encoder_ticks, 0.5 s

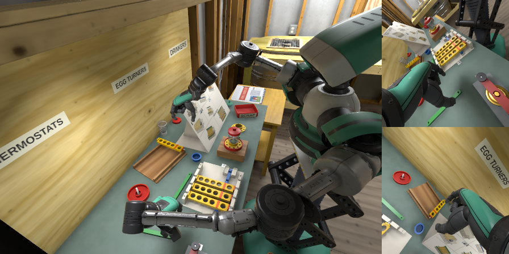R joints 117 22 -98 89 -106 83 -108, 558 -25 287, -1 -6 -100, 100 -10 -1, 43, tips 15 7 124, 16 87 125, 6 43 75, -10 40 66, -21 39 60. L joints 87 42 -83 41 119 -100 -109, 546 340 114, 0 1 -100, 34 94 1, 46, tips 15 -5 124, 15 -88 125, 6 -44 74, -10 -40 66, -22 -39 59. Torso joints 283. Base. Camera 397 648 754, 16 -79 -60, -99 -15 -7
3381,2301,935,3066,848,2992,823,43,15,7,124,16,87,125,6,43,75,-10,40,66,-21,39,60,3032,2525,1109,2515,3397,915,805,46,15,-5,124,15,-88,125,6,-44,74,-10,-40,66,-22,-39,59,283,0,0,2048

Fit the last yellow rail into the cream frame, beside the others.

3289,2262,842,2945,761,2957,854,41,15,8,124,16,85,125,6,43,74,-10,40,66,-21,39,60,3032,2525,1109,2514,3397,914,805,46,15,-5,124,15,-88,125,6,-44,74,-10,-40,65,-21,-39,59,283,0,0,2048
